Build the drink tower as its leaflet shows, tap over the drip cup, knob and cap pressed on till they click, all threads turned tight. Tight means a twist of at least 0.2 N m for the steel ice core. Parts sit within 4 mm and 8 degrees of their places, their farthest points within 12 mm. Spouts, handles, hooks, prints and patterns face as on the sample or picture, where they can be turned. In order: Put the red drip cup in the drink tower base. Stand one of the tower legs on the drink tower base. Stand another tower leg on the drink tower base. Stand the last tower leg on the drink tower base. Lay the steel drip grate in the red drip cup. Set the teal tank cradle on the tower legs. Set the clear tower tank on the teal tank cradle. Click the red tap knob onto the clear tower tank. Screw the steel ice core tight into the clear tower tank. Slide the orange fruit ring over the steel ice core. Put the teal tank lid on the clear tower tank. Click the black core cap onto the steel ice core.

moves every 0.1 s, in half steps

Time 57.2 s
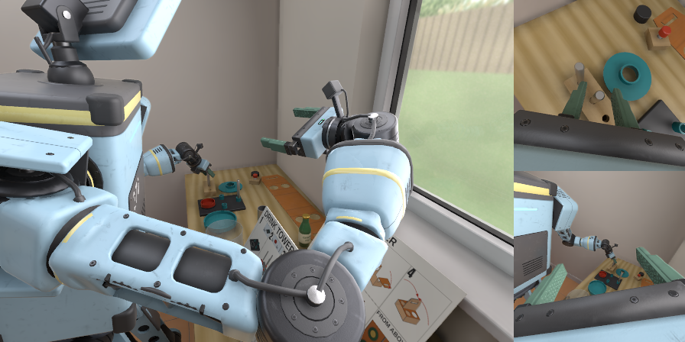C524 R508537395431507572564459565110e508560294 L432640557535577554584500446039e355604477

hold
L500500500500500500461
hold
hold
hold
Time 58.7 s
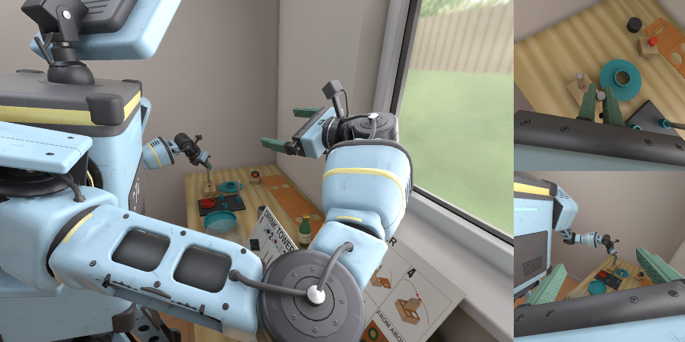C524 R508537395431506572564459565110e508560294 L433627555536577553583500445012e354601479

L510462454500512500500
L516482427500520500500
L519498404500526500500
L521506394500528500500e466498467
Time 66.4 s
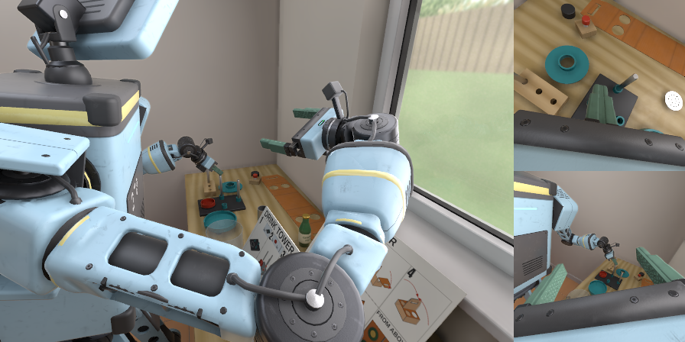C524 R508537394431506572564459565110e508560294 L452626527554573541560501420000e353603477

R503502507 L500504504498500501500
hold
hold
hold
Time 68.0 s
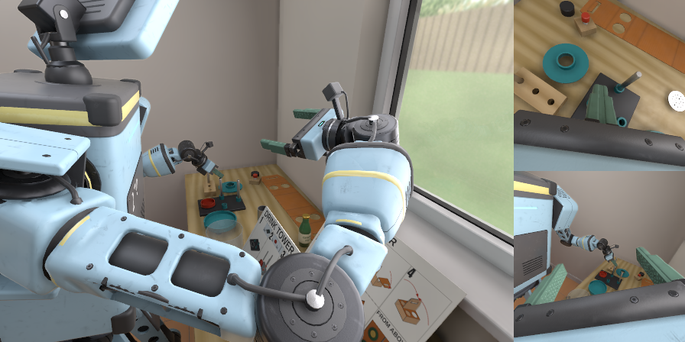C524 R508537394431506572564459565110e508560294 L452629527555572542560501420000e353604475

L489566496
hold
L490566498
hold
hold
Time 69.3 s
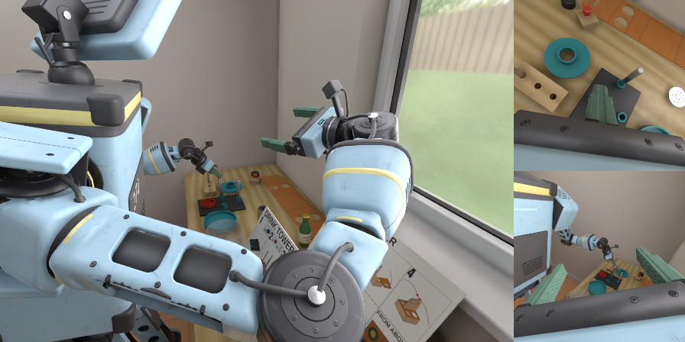C524 R508537395431507572563459565110e508560294 L451629527552576539560500420000e353603476

L494500496
L489492494
L481480491
L471472493
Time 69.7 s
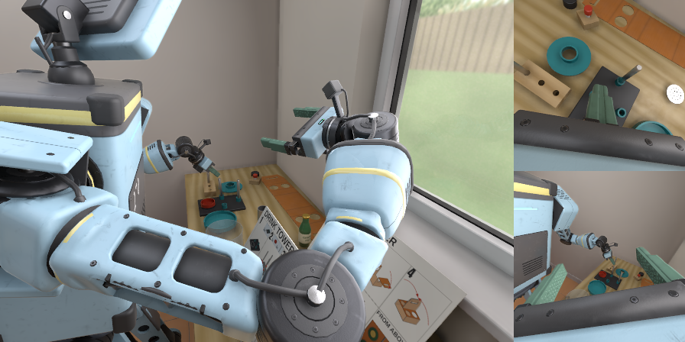C524 R508537395431507572563459565110e508560294 L448626525551576539560500420000e351602475

L460474509500496500500
L453484532500492500539
L445498559499490503500
L440510581499488503500
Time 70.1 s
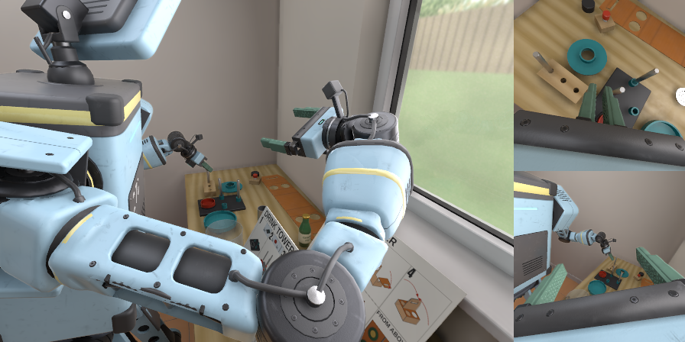C524 R508537395431507572563459565110e508560294 L437623534549577542565500424019e345599474

L440514590498488501500
L440516590498488501500
L445514584500490500500
L453514571501492502500
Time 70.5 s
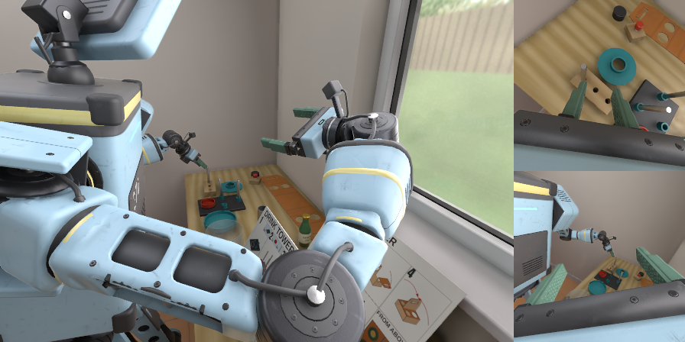C524 R508537395431507572564459565110e508560294 L425626553545577544571499429039e344596476

L466510550501494502500
L479506531
L490502513
hold
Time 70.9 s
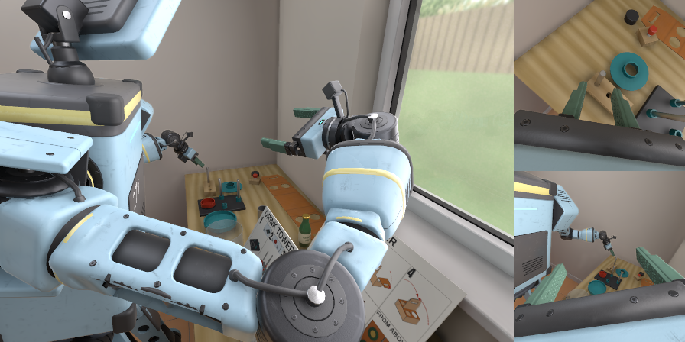C524 R508537395431507572564459565110e508560294 L421626559544577545572500430039e344595478

hold
L500502500
hold
L503506503
L507512506
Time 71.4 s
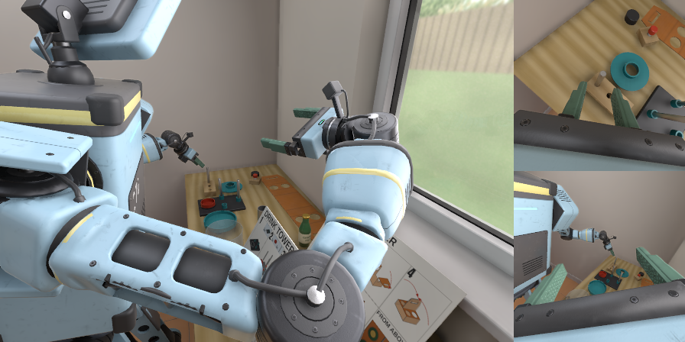C524 R508537395431507572564459565110e508560294 L421627559544577546572500431039e344595478

L514520511
L518528516
L525536522
L528542525502500499500
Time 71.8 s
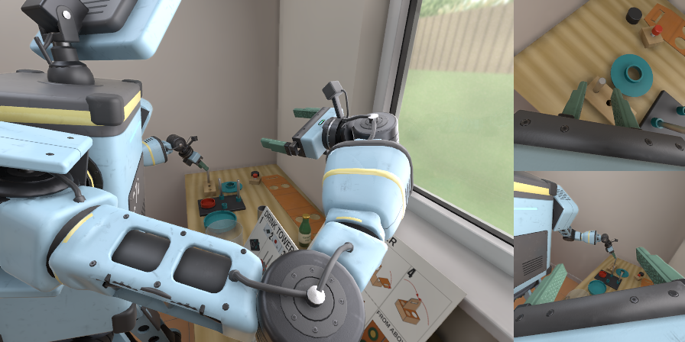C524 R508537395431507572564459565110e508560294 L426634563544577546572500431039e349596481

L526540524
L521532517
L514520511
L508514508
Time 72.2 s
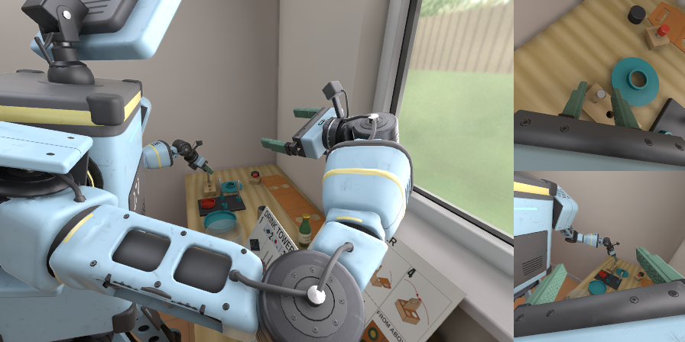C524 R508537395431507572564459565110e508560294 L430640567544577546572500431039e354598484

hold
hold
L500500500
L500500500500498500461
hold
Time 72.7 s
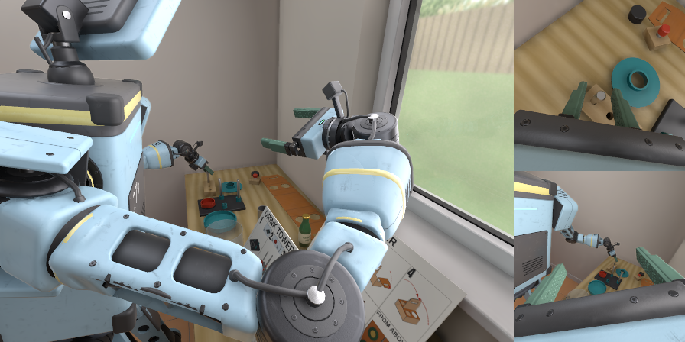C524 R508537395431507572564459565110e508560294 L430640567544577546572500431038e355598484

hold
hold
hold
hold
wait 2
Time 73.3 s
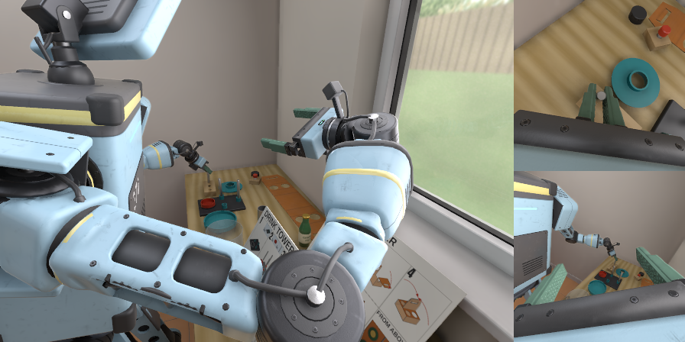C524 R508537395431506572564459565110e508560294 L430640567544577547573500431012e355598484

L500492500
L500480500
L500462500
L499446498500502500500
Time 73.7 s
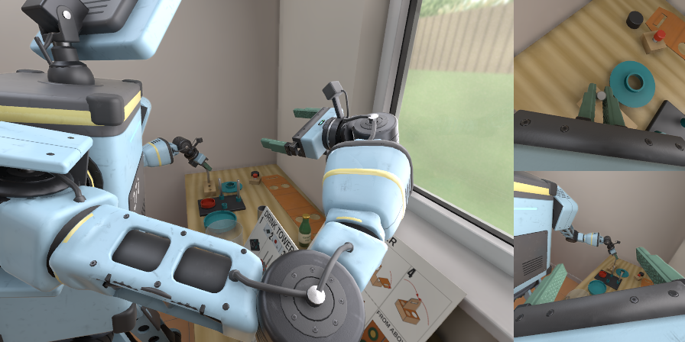C524 R508537395431506572564459565110e508560294 L430635567544577547572500431012e354597484

L501440493500504500500
L506442480500508500500
L512460453500516500500
L518478426500524500500
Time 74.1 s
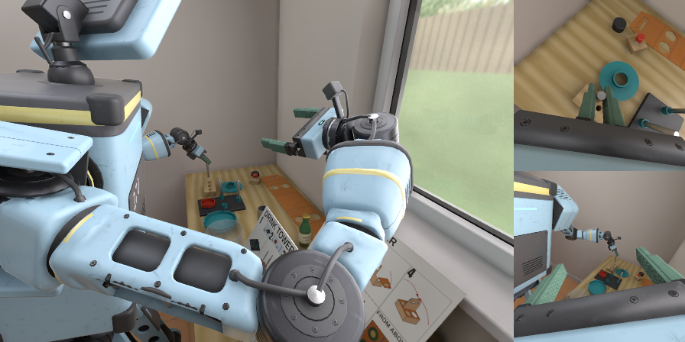C524 R508537395431506572564459565110e508560294 L432624560548577542566500425012e350594485

L519494406500530500500
L523500394499534498500
L525504388499538498500
L526506386500538500500
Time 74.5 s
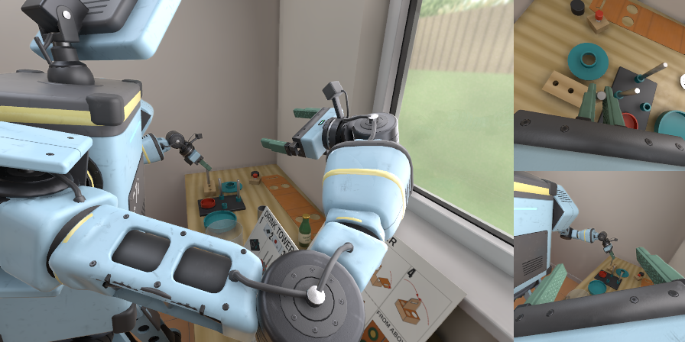C524 R508537395431506572564459565110e508560294 L437624536557577529545500410012e343594478

L526506386500538500500
L524506386500538500500e476492480
L522506396499534498500e481490487
L519506406497530499500
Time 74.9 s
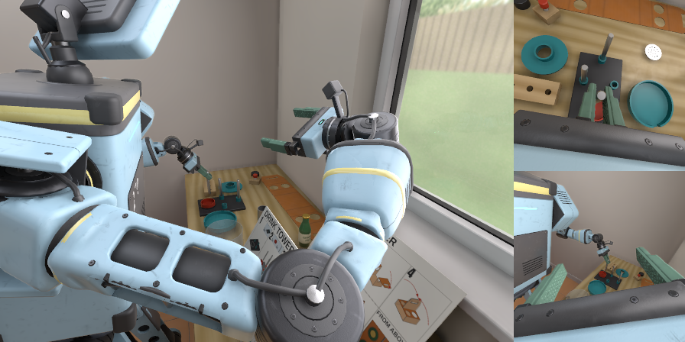C524 R508537395431506572564459565110e508560294 L442626513563577513520500402012e338593473

L513506431498522501500
L509500457500514500500
L504500481500508500500
hold
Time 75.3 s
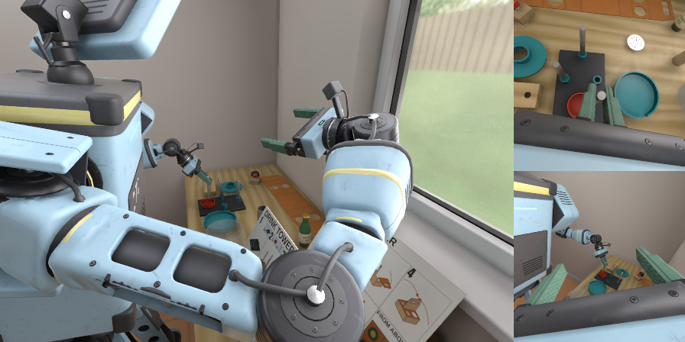C524 R508537395431506572564459565110e508560294 L444626505564577507510500401012e337592473

hold
hold
hold
L516506502
L534514502
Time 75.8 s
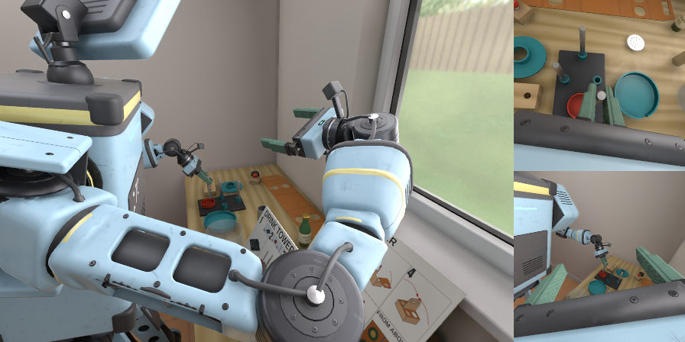C524 R508537395431506572564459565110e508560294 L445627505564577507510500401012e338593474

L553522505
L563526505
L556524503
L540518502
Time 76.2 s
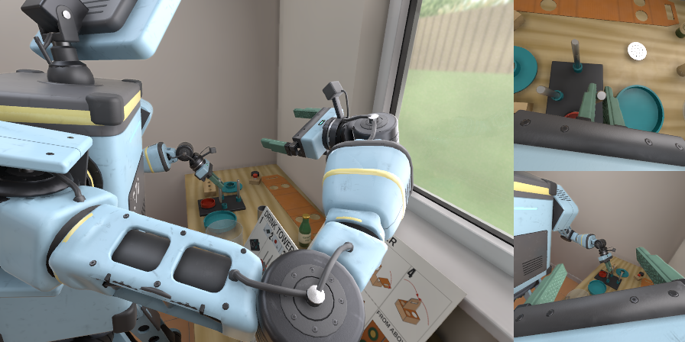C524 R508537395431507572564459565110e508560294 L457632506564577507510500401012e348597479

L521508502
hold
L500500500
hold
hold
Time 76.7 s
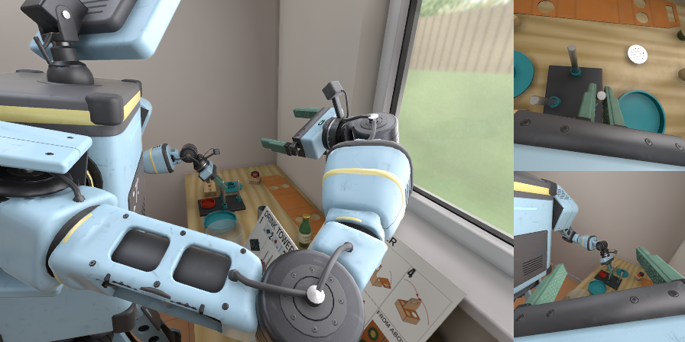C524 R508537395431506572564459565110e508560294 L459633506564577507510500401012e351598480

L500504500
L500510500
L500512500
L500510500
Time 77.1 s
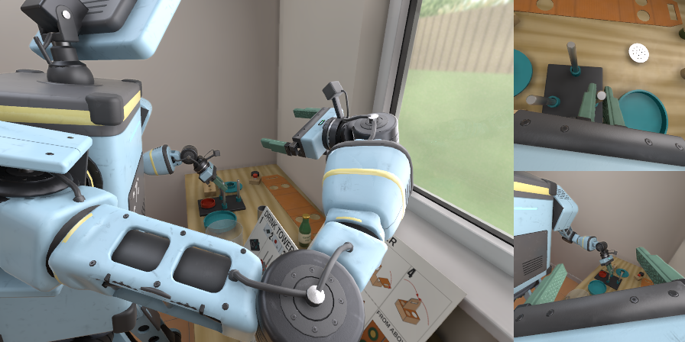C524 R508537395431506572564459565110e508560294 L459635506564577507510500401012e351599480

L499510498
L501512497
L500518500
L500522500
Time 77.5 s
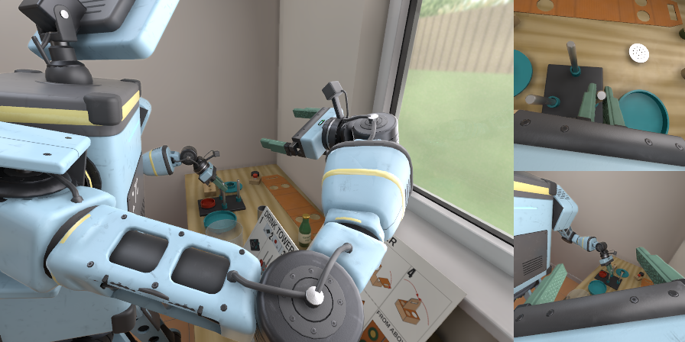C524 R508537395431506572564459565110e508560294 L459635506565576507510501401012e351599479

L500528500
L501502502500500500500
L498500501499500503500
L501500502
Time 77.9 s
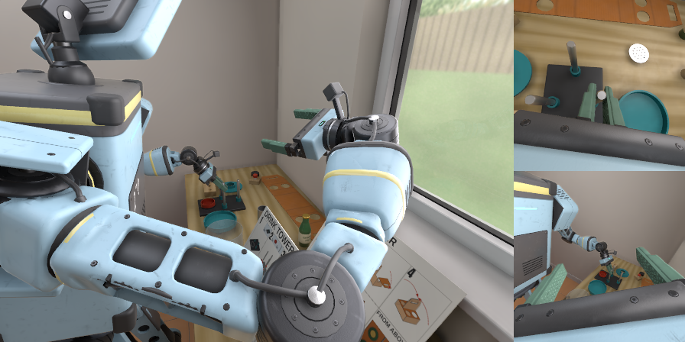C524 R508538395430506572564459565110e508560294 L460635506564576507510500401012e350599479

L500500500
hold
hold
L500500500500500500527
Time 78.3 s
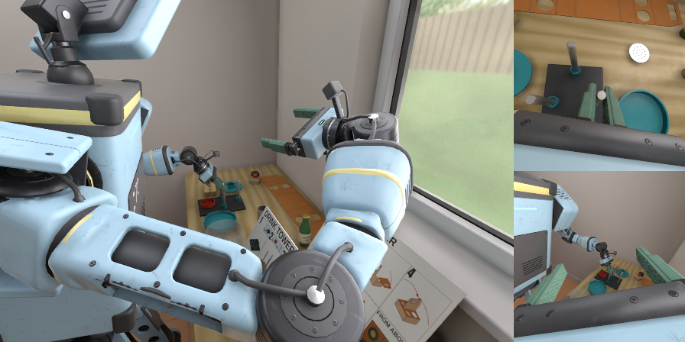C524 R508537395431507572564459565110e508560294 L459635506564576507510500401012e351599479

hold
hold
hold
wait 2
L500498500
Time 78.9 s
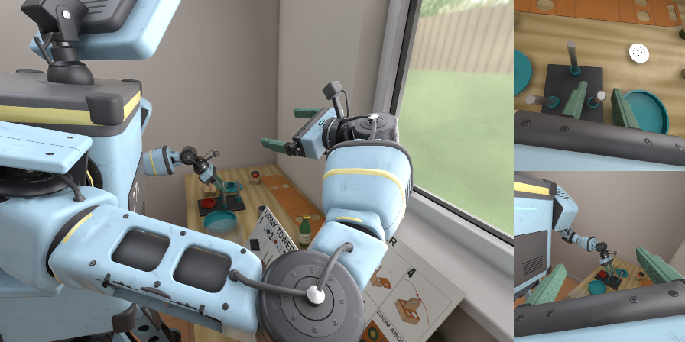C524 R508537395431506572564459565110e508560294 L459635506564576507510500401039e351599479

L500478500
L500458500501500502500
L500450500
L499452498
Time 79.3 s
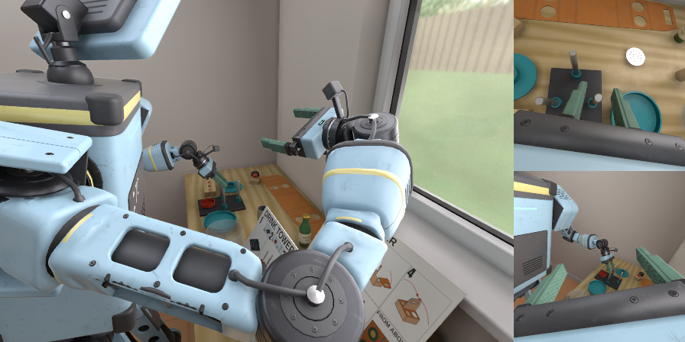C524 R508537395431506572564459565110e508560294 L459628506564577507510501401039e351597482

L497470499
L496490500
L493500499
hold
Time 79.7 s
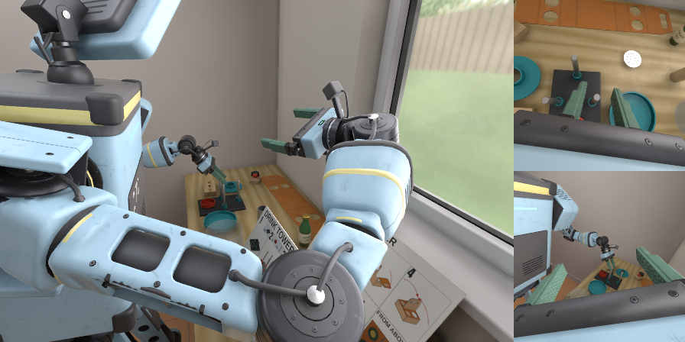C524 R508537395431506572564459565110e508560294 L459624506564577507510501401039e350596483

L497500499
hold
L500500500500500500461
hold
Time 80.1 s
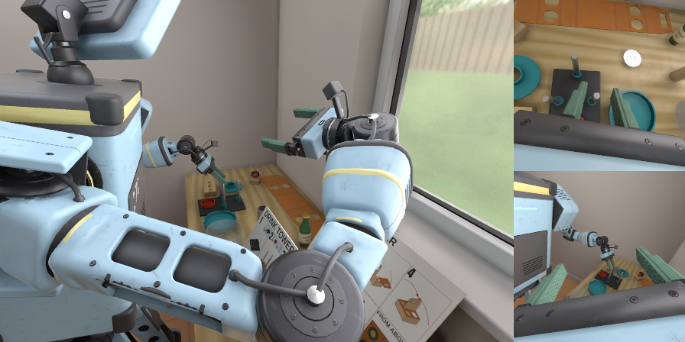C524 R508537395431506572564459565110e508560294 L458624506564577507510501401031e350596482

hold
hold
hold
hold
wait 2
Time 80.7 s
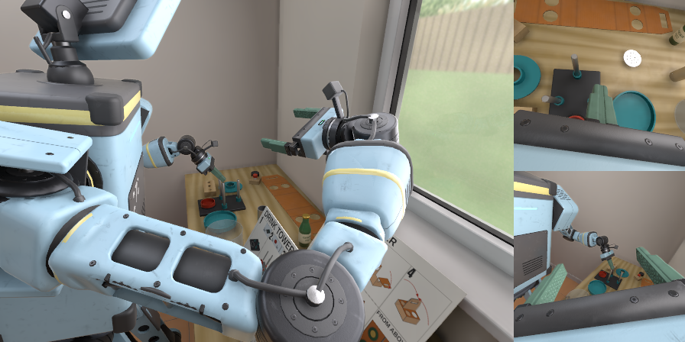C524 R508537395431506572564459565110e508560294 L458624506564577507510501401000e350596482

L500510500
L498520501
L498524501499500498500
L497528499
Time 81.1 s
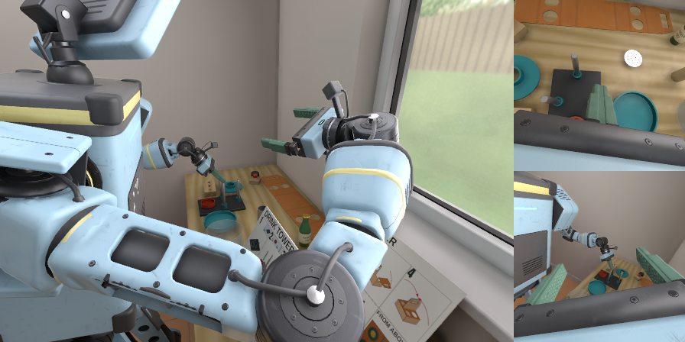C524 R508537395431506572564459565110e508560294 L458625506565575507510501401000e349597481

L497538499
L496546500
L494556501
L492564501
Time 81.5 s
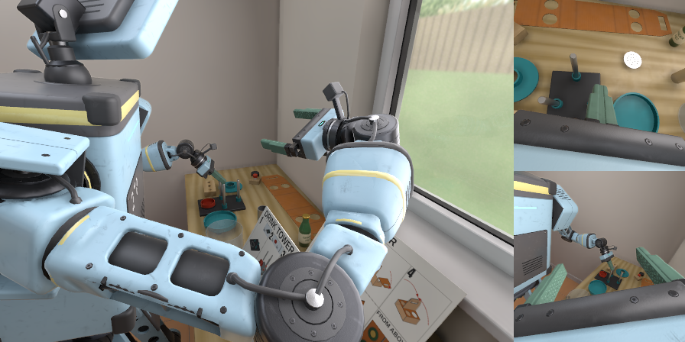C524 R508538394431506572564459565110e508560294 L459627505567574508510501401000e349598479

L494562501
L494560501
L493558499
L493558499494500511500
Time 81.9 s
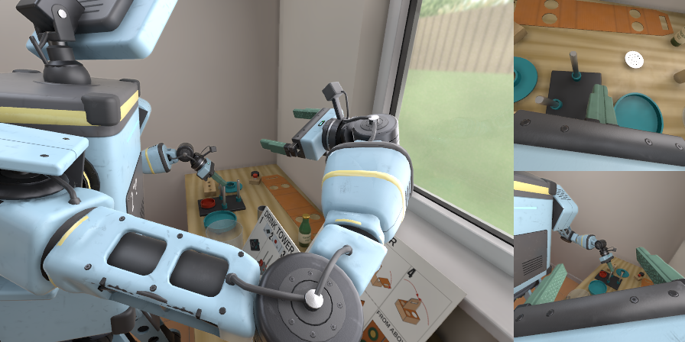C524 R508537394431506572564459565110e508560294 L459629506569572509510502401000e348598478

hold
L491558500
L488556499
L488544499
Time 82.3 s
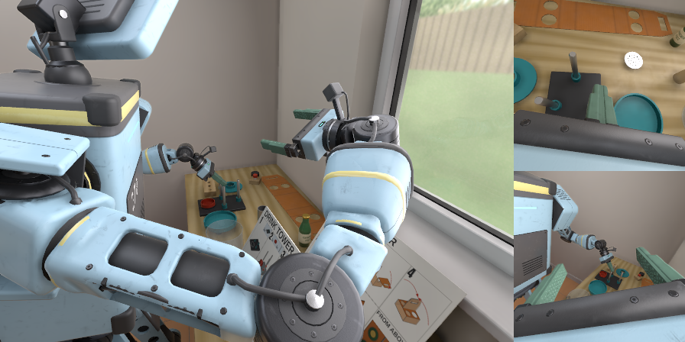C524 R508538394431506572564459565110e508560294 L459629506569572508510502400000e348598478

L489530500
L490516502
L492504501
L496500500
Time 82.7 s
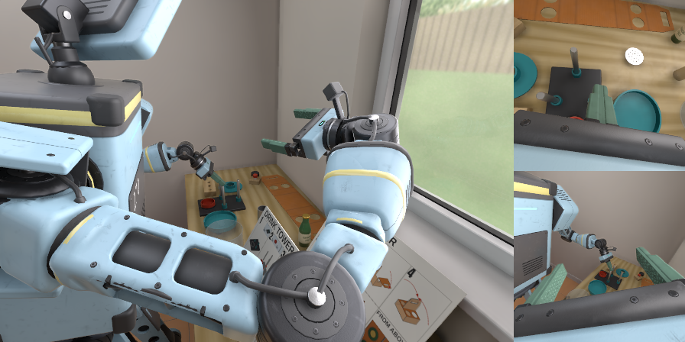C524 R508537395430506572564459565110e508560294 L457629506566575507510500401000e348597479

hold
hold
hold
L496498500
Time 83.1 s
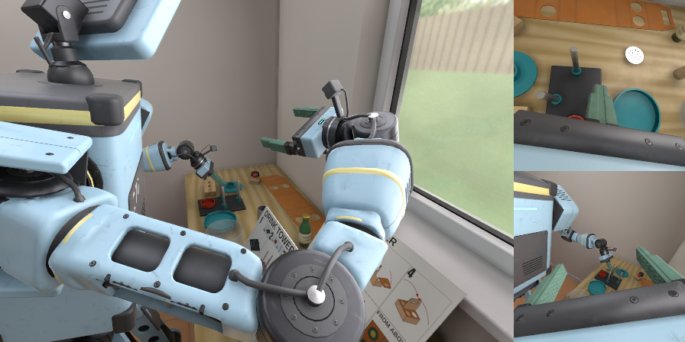C524 R508537395431507572563459565110e508560294 L457629506565576507510500401000e348597480

L491492500
L484484498
L483480497
L494482492
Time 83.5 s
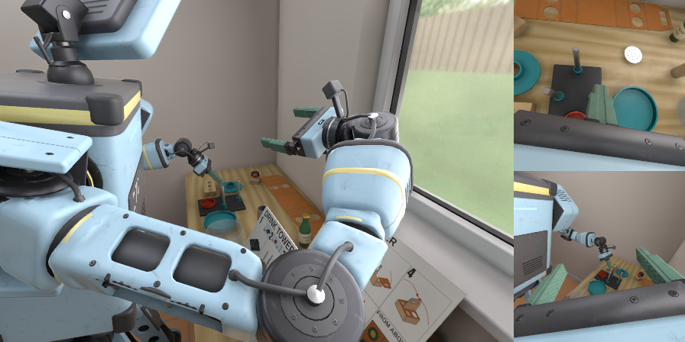C524 R508537395431507572563459565110e508560294 L455625505565576507510500400000e346596479

L510488489500500500540
L535502485500500500540
L556518477499500503540
L577532472499500503540
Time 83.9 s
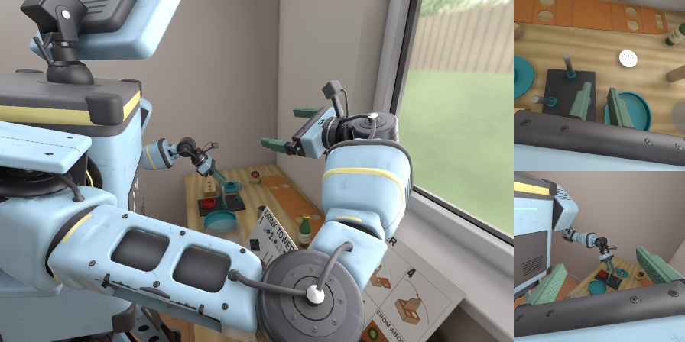C524 R508537395431507572563459565110e508560294 L461625502564576506510500401035e352598482

L589542469500500500540
L594546465500500500540
L590546462500500500528
L578546459
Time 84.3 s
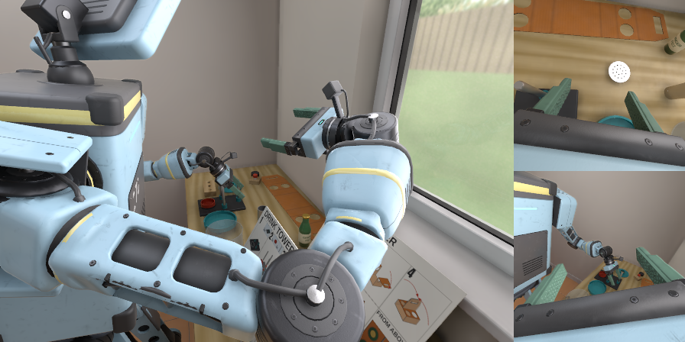C524 R508537395431507572563459565110e508560294 L481635495564577507510500401092e370606483

L564546456
L544540456
L527532462
L512524473501498502500
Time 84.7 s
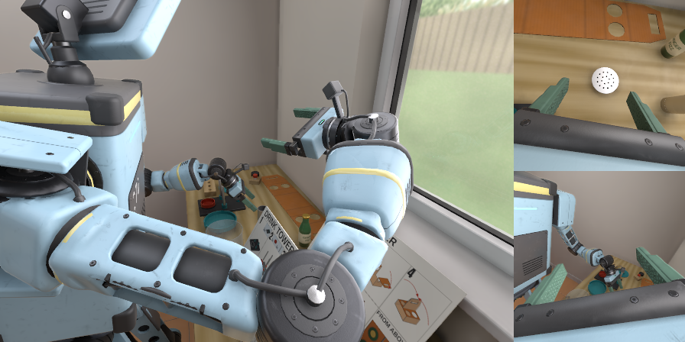C524 R508537395431507572563459565110e508560294 L491643486564576507510500401092e380613477

L503516481
L500508489498500501500
L498504496
hold
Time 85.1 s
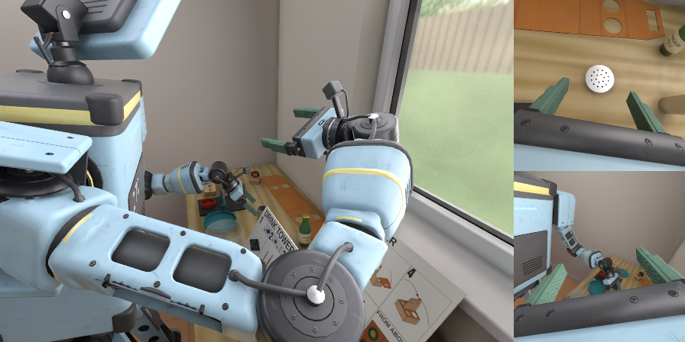C524 R508537395431507572564459565110e508560294 L492645483564577507511500401092e381614475

hold
hold
L503506501
L509512500
L517520499
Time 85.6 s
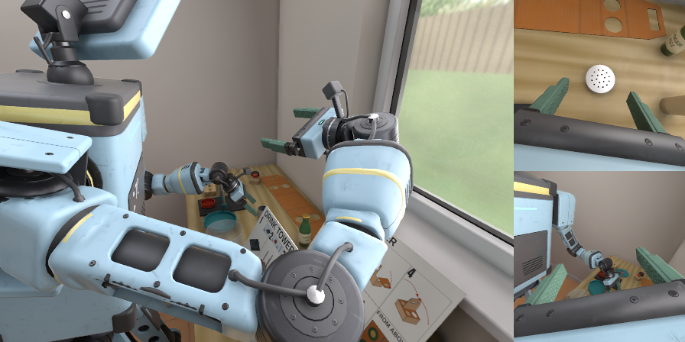C524 R508537395431507572564459565110e508560294 L492647483563577507511500401092e382614475

L523530498
L530540500502500499500
L535546500
L533540501
